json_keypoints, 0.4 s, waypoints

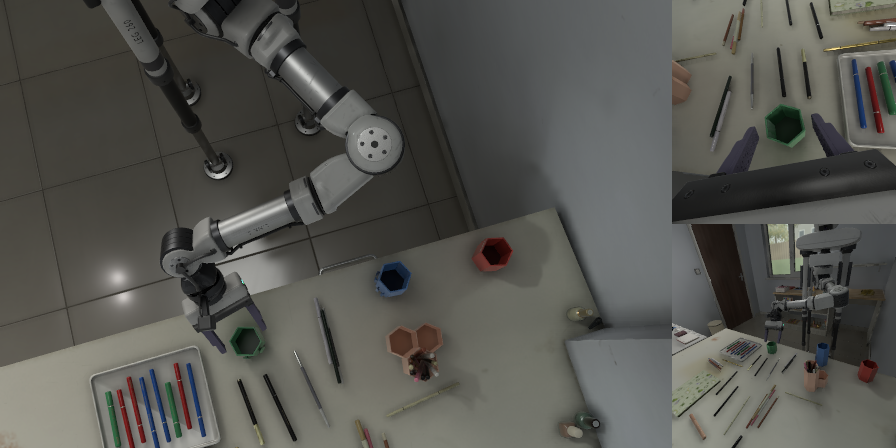R 728 -228 71, 67 4 -74, 5 -100 -1, 74. Camera 832 -70 1258, -17 8 -98, 45 89 -1
{"arm": {"points": [647.2, -232.8, 159.6, 725.8, -181.3, 71.4, 730.4, -275.2, 70.8]}}

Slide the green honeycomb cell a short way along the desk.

{"arm": {"points": [659.9, -231.9, 128.0, 738.5, -180.5, 39.7, 743.0, -274.4, 39.1]}}
